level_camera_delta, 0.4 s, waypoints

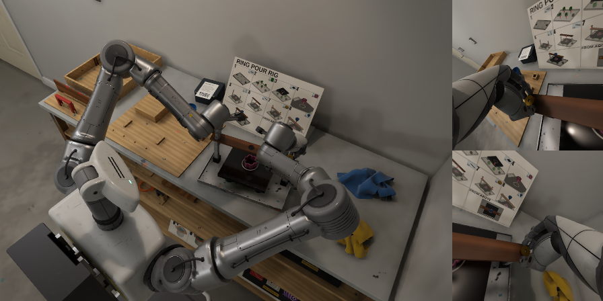R 231 961 768, 1 100 -1, 75 1 66, 24, tips 15 31 134, 25 71 135, 7 71 135, -11 43 71. L -44 960 888, 2 100 -1, 25 -1 -97, 23, tips 16 -32 134, 25 -72 135, 7 -70 135, -10 -43 71. Base. Camera 2002, 0 77 64, 100 0 0

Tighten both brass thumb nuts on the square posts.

R502500500502476500479t502521493i499489496m500490496r500500497 L500500499501476503497t500501500i500504500m500502500r500500501 B500500500
